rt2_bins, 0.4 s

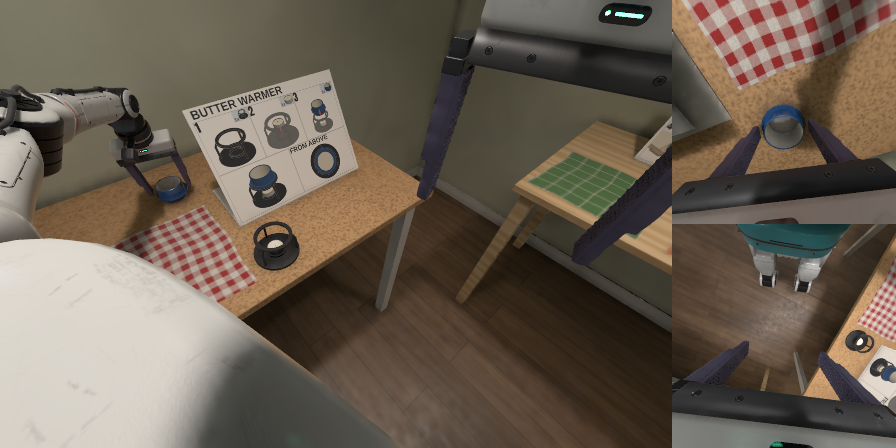R 372 28 1154, 0 0 -100, 0 100 0, 128. L 371 794 824, 10 17 -98, -87 50 0, 88. Base. Camera 135 46 1336, 56 39 -73, 58 -82 0

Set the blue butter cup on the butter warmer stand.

0 128 128 128 128 128 128 0 129 128 126 129 126 128 125 128 128 128
